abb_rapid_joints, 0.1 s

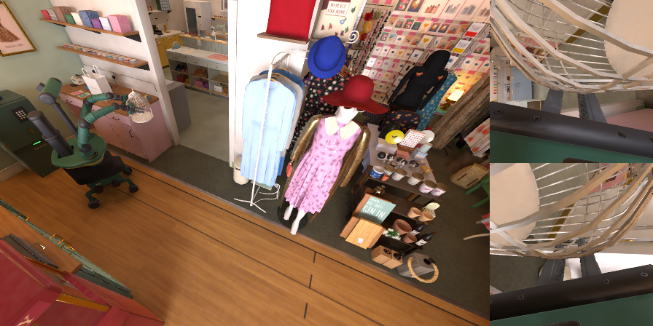R joints 37 22 60 73 143 -36 -71, 708 -138 625, 87 11 -48, 47 8 88, 22. L joints 41 40 95 76 95 -60 -41, 694 113 626, 88 -1 -48, -48 3 -88, 23. Torso joints 370. Base. Camera 556 -2263 1675, 44 56 -70, 82 -57 5
T_ROB_R: MoveAbsJ [37.1,22.0,59.8,72.9,143.0,-35.6,-70.7], vmax, fine, tool0;
T_ROB_R: g_MoveTo 22.5;
T_ROB_L: MoveAbsJ [41.2,40.0,95.3,75.6,94.6,-59.5,-41.4], vmax, fine, tool0;
T_ROB_L: g_MoveTo 22.8;
Set_torso [369.7];
Set_base [0.0,0.0,0.0];

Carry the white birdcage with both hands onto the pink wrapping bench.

T_ROB_R: MoveAbsJ [36.0,21.4,59.6,73.2,142.9,-35.3,-69.1], vmax, fine, tool0;
T_ROB_R: g_MoveTo 22.3;
T_ROB_L: MoveAbsJ [40.5,39.7,95.6,75.7,94.8,-59.1,-40.6], vmax, fine, tool0;
T_ROB_L: g_MoveTo 22.0;
Set_base [-2.9,5.9,1.1];
